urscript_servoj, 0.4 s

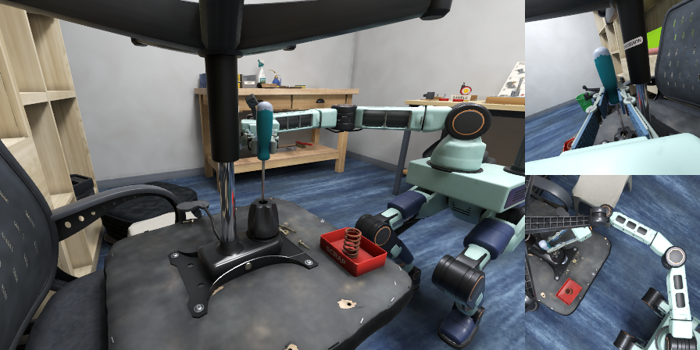R joints 60 91 89 65 0 61 87, 708 -43 777, 41 91 0, 91 -41 2, 21. Torso joints 19. Base. Camera 942 390 886, -45 -83 -33, -88 47 0
servoj([1.0420, 1.5904, 1.5534, 1.1271, 0.0023, 1.0587, 1.5237])
rq_move(216)
set_torso([0.019])
set_base([0.000, 0.000, 0.0000])

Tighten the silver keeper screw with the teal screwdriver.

servoj([1.0451, 1.5883, 1.5465, 1.1353, 0.0017, 1.0541, 1.5265])
rq_move(255)
set_base([0.000, 0.000, 0.0002])
